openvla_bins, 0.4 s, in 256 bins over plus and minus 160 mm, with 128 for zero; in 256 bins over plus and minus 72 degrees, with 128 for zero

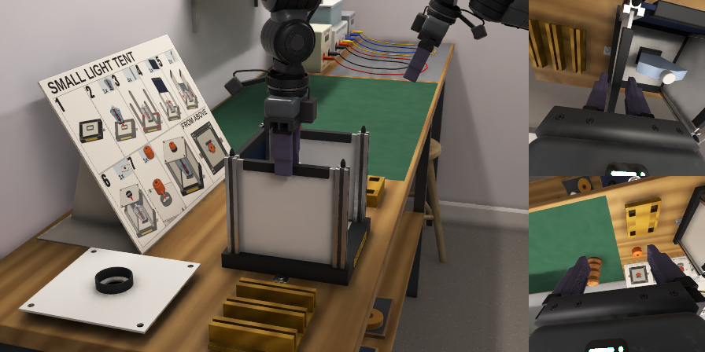R 326 -231 1515, -35 83 43, -29 34 -89, 94. L 37 -20 1158, 1 93 37, 30 -35 89, 31. Base. Camera 606, -1 -93 -36

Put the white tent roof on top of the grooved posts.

128 128 128 128 128 128 255 127 95 115 128 128 128 83 128 128 128
